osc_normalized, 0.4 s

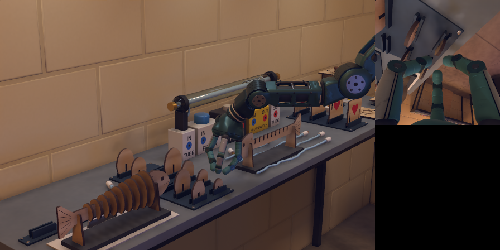R 621 -207 81, 31 16 -94, -46 89 0, 22, tips 0 -19 152, 17 10 152, -16 9 153. Base. Camera 1314 1307 711, -35 -89 -29, -93 37 0

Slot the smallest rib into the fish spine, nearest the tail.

[0.001, 0.002, -0.029, 0.000, 0.000, 0.000, 0.70, 0.000, 0.000, 0.000, 0.000, 0.000, 0.000, 0.000, 0.000, 0.000, 0.000, 0.000, 0.000]
